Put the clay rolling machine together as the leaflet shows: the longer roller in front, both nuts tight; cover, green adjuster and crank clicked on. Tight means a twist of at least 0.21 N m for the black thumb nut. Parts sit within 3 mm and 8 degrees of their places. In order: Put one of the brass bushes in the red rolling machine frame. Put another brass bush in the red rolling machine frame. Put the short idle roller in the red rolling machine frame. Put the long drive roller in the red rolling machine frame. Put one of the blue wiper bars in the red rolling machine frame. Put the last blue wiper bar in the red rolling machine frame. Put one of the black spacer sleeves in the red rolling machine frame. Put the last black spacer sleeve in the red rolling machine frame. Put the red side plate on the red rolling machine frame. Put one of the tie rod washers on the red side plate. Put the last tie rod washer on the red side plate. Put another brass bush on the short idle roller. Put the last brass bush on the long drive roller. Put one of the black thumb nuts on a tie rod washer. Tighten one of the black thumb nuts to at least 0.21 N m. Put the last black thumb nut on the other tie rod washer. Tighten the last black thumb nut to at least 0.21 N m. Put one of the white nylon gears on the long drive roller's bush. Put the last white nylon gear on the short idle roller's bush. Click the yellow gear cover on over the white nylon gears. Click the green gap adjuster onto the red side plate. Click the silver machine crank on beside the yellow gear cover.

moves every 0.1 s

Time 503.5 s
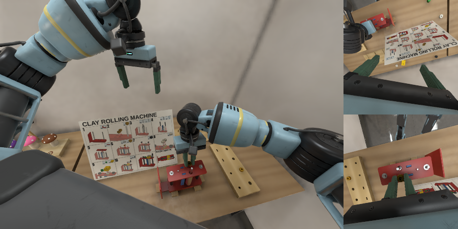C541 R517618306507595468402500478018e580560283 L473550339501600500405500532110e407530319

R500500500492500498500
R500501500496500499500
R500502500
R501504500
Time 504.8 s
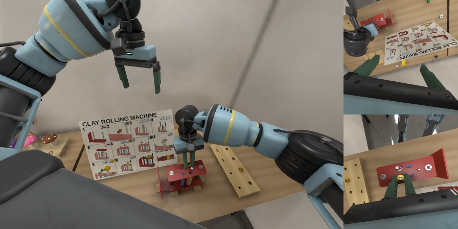C541 R517622306509592462402500478018e577563284 L473550339501600500405500532110e407530319

R500505500
R500505500
R500504500
R500500500
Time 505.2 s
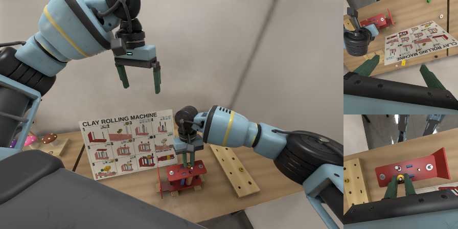C541 R517623306509592462402500478018e576564284 L474550339501600500405500532110e407530319

hold
hold
hold
hold
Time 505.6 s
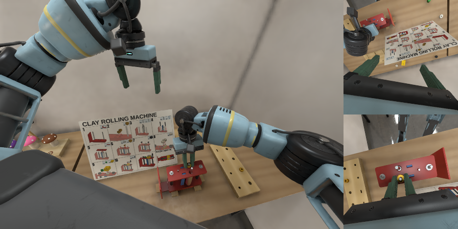C541 R517622306509592462402500478018e576563284 L473550339501600500405500532110e407530319

hold
R500500500500500500510
hold
hold
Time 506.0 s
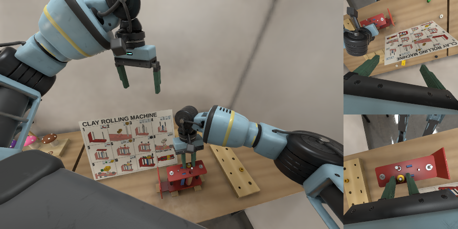C541 R517622306509592462402500478028e576563284 L473550339501600500405500532110e407530319

hold
hold
R500492499
R500482499500500500508
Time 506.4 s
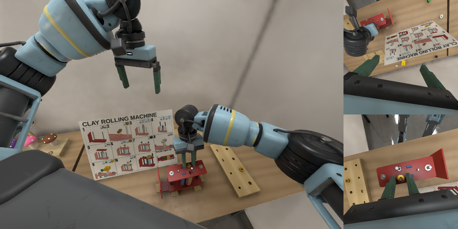C541 R517620305509592462402500479030e576563284 L473550339501600500405500532110e407530319

R505475501501501500500e507479501
R512473502502502500500e514472499
R528482503504506499500e528479493
R545496505507509499500
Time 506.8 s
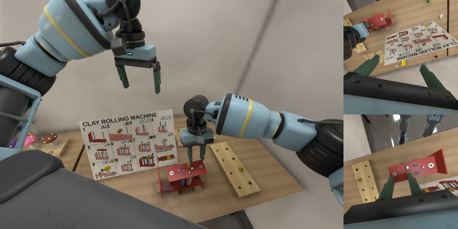C541 R527611307507594467401502485036e584553283 L474550339501600500405501532110e407530319

R556509506510511499500
R558516506510512499500
R558521506510512499500
R557524507510511499500
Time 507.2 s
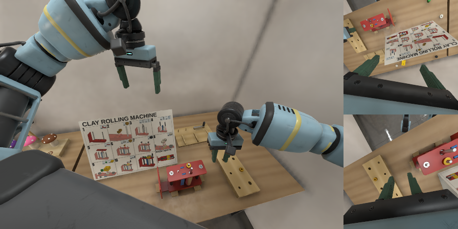C541 R552619309504598481400504503036e606554272 L473550339501600500405501532110e407530319

R555526507509511500500
R556529507509512500500
R553530506509511500500
R549531506508510501500
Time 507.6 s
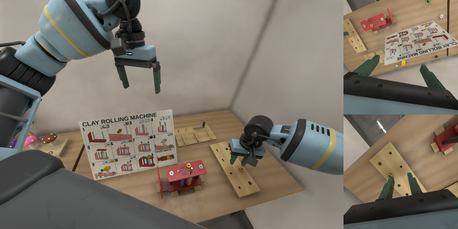C541 R576632312501600494402502521036e620560258 L473550339501600500405500532110e407530319

R540528505507508501500
R528523503505506500500
R516516502503504500500
R508511501
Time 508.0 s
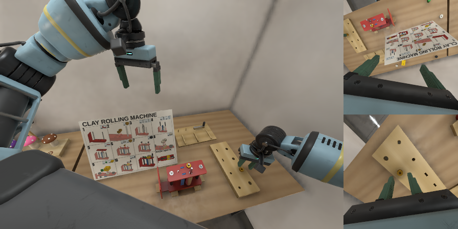C541 R586641313499600500404500529036e625564250 L473550339501600500405500532110e407530319

R503506500
hold
hold
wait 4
R500509501
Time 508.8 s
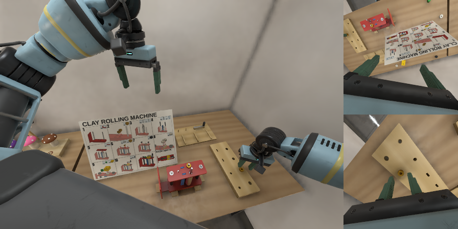C541 R587642313500600500404500529036e625565250 L473550339501600500405500532110e407530319

R500518501
R500521500
R500517501
R500510501501500500500
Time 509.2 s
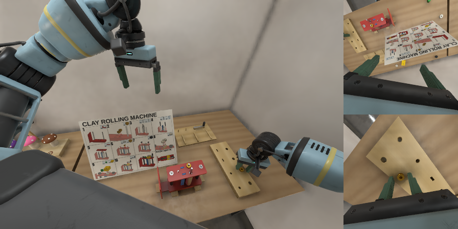C541 R587650313500600500404500529036e623568251 L473550339501600500405500532110e407530319

hold
hold
hold
R500500500500500500473
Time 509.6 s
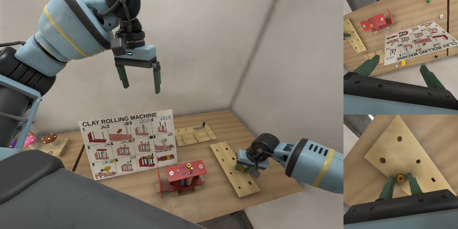C541 R587650313500600500404500529036e623569250 L473550339501600500405500532110e407530319

hold
hold
hold
hold
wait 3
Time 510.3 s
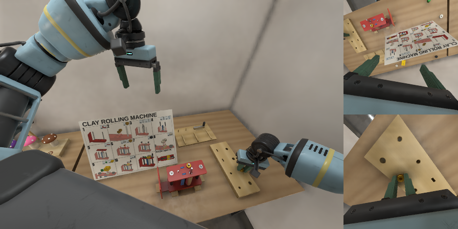C541 R587650313500600500404500529018e623569250 L473550339501600500405500532110e407530319

R500494500
R500485500
R493477499500499500500
R482472496500496500500
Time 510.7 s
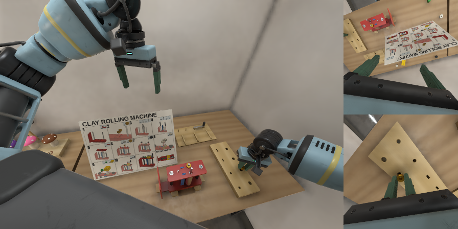C541 R585643313500600501404499527018e624566250 L473550339501600500405500532110e407530319

R470468494500494499500
R460466492499492500500
R454466491499490500500
R451467490500489500500
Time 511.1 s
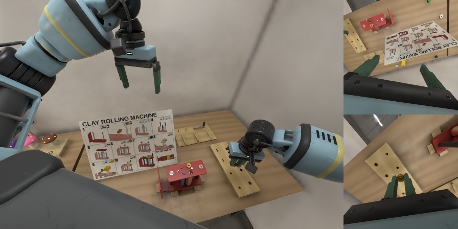C541 R567628309500600501401500514018e622561255 L473550339501600500405500532110e407530319

R449470489500489500500
R448471489499489500500
R447472489499489500500
R447473489500489500500e470485527
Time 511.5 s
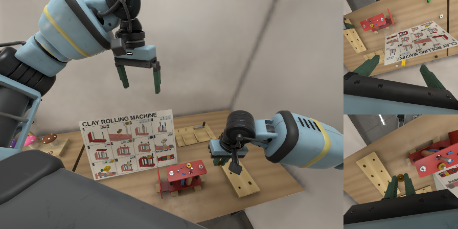C541 R544615305501600500400501497018e612556266 L473550339500600500405500532110e407530319

R449475490500489500500
R450479490499489500500
R456485491499491500500
R466491493500493501500
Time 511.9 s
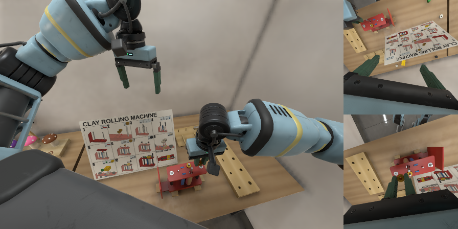C541 R524607301501600500402501482018e598551277 L474550340500600500405500532110e407530319

R478497495500495501500
R489502498
R495504499500499500500
hold
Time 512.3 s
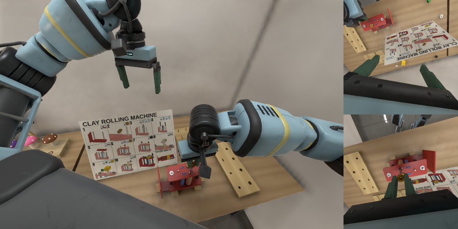C541 R519608300500600500402500479018e593551279 L474550340501600500405500532110e407530319

hold
hold
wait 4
R500501500
R500503500
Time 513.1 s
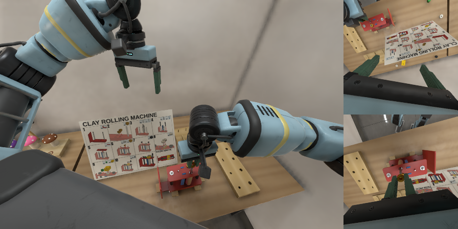C541 R519608300500600500402500479018e593552280 L474550340501600500405500532110e407530319

R500505500
R500505499
R500505499
R501505500501500500500
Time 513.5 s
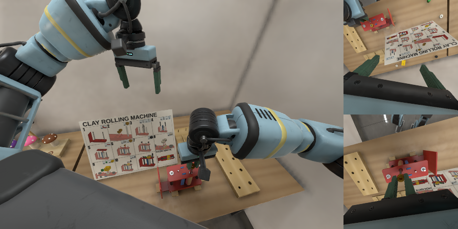C541 R519610300501600500402501479018e593553279 L474550340501600500405500532110e407530319

R500505500
R500504500
R500504500
R500504500
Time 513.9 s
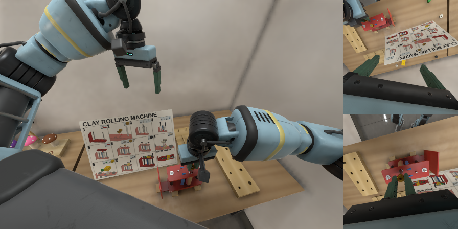C541 R519612300500600501402501479018e593554279 L474550340501600500405500532110e407530319

R500504500
R500504500
R500505500
R500506500
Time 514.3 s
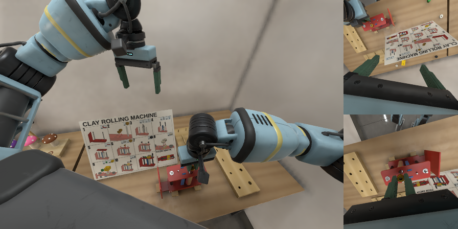C541 R519614300501600501402501479018e593555279 L474550340501600500405500532110e407530319

R500505500
R500505500
R500505500
R500505500
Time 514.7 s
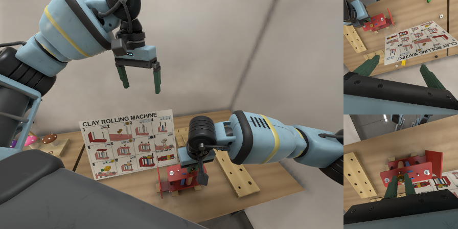C541 R519617300501600501402501479018e593556279 L474550340501600500405500532110e407530319

R500505500
R500505500
R500505500
R500506500
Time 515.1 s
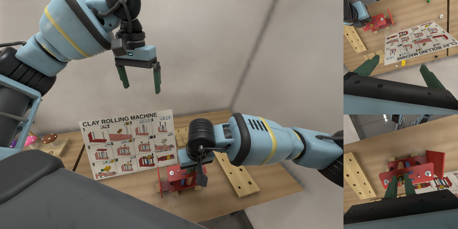C541 R519619300501600501402501479018e593558279 L474550340501600500405500532110e407530319

R500506500
R500505500
R500505500
R500505500
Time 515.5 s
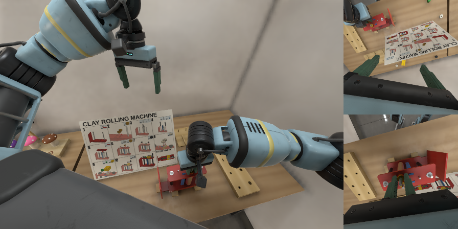C541 R519622300501600501402501479018e593559279 L474550340501600500405500532110e407530319

R500505500
R500506500
R500505500
R500500500
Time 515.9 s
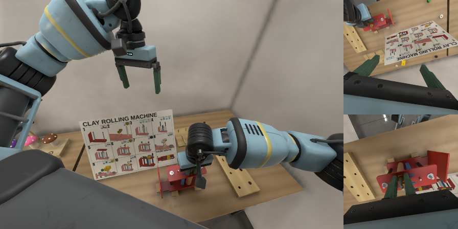C541 R519623300500600501402501479018e592560279 L474550340501600500405500532110e407530319

hold
hold
hold
hold
hold
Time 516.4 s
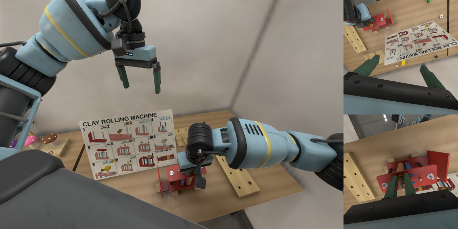C541 R519623300501600501402501479018e592560279 L474550340501600500405500532110e407530319

R500500500500500500510
hold
L500500500500500500460
R500494500 L497501501500495500460e496495497
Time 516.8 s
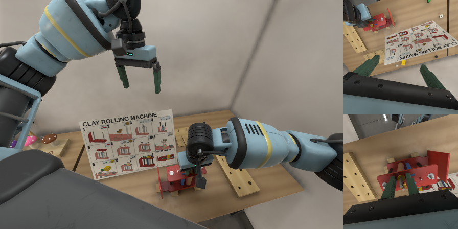C541 R519623300501600501402501479028e592560279 L474550340501600500405500532107e407530319

R500484500 L493503503500487500460e490490493
R500474500 L488505506501477499460e484484488
R500469500 L484507509501468499466e480478483
R510471502 L480508511501461499500e479483483
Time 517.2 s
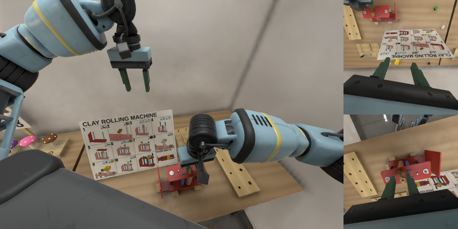C541 R519613300500600501402501479028e593554279 L469552342501600501400501499050e401523314

R525479505 L478510511501457498500e482495488
R540489510 L479510511500457498500
R553496513 L479509512500457498500
R560503514 L478511512500456499500
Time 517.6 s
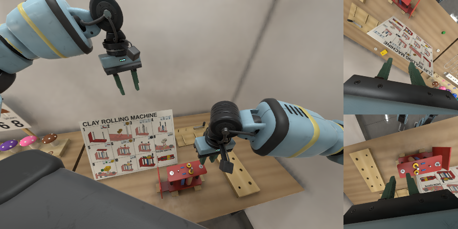C541 R535607303500600501402500479028e606551272 L459557347503600502422504438045e393523310

R561506514 L478510511501456498500
R559508513 L478509511501456498500e486504491
R557511513 L478510512500456498500e487503491
R548512512 L478510512500456497500e488505492
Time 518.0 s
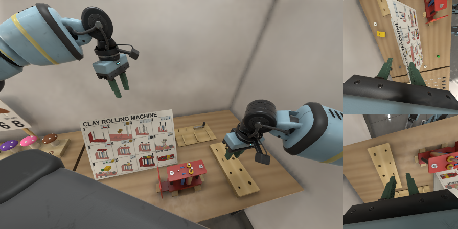C541 R562610310500600501402500479028e620553259 L450561353503600505478506403045e387526306

R537513509 L478511512499456497500e489506493
R523508506500500500500 L478509512500457497500
R512508502 L477510512500456497500
R505505501 L478511511499456496500
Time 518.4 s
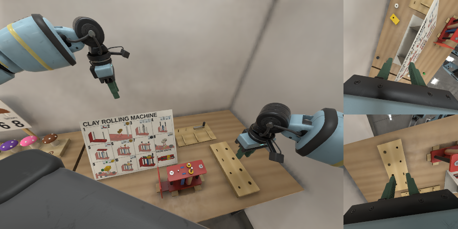C541 R573615312500600500402499478028e624555254 L440566358505600507545504411045e382529303

L478510511499457496500
L478510512499457496500
R500500500 L479510512499457496500e493503494
L478510512499456496500
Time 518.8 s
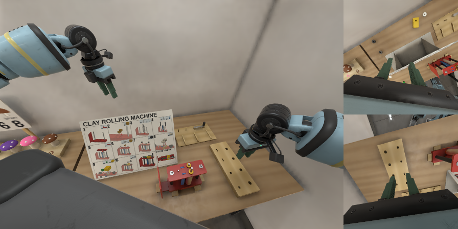C541 R574615312500600500402500479028e624555254 L430570364507599508591497458045e378532301

L479510511499457496500
L478511511499456495500
L478510511498456495500
L478510512498456495500
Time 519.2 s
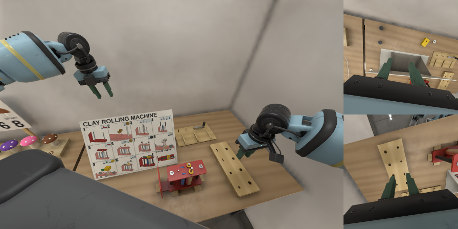C541 R574616312500600500402500479028e624555254 L420575369508599510597490524045e376535299

L478511512498456495500
L478511511498457495500
L478511512498457494500
L478511512498457494500
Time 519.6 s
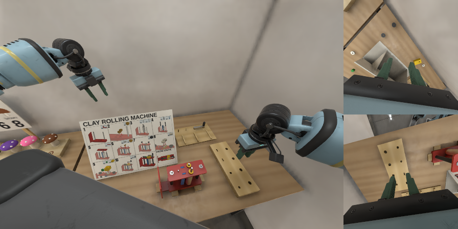C541 R574616312500600500402500479028e624555254 L411580374509599512560485579045e374538298

L478511511498456494500
L479511511498457494500e499501500
L478511512497457494500e501499501
L478511512497457493500
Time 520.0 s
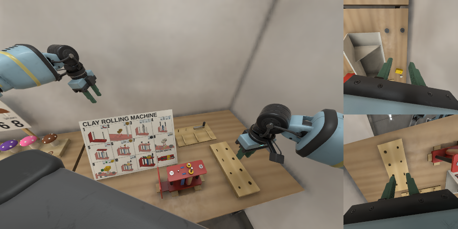C541 R574615312500600500402500479028e624555254 L401584379510599514497486599045e374538297

L478511512498456493500
L479512511497458493500
L480512510497461493500
L484510508498468495500
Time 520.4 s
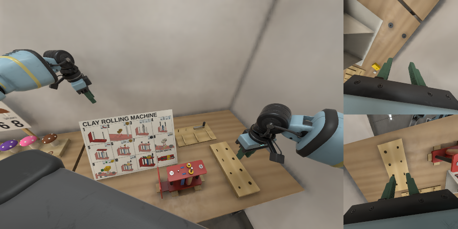C541 R574615312500600500402500479028e624555254 L391590384511598516436495577045e375540299

L488508507499475496500
L492507505499483497500
L494506502499490498500
L497503501500496499500
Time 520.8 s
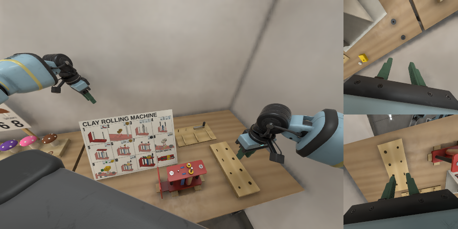C541 R574615312500600500402500479028e624555254 L387593386512598517417500556045e375541300

L499501501500499500500
hold
hold
L500500499500500500500
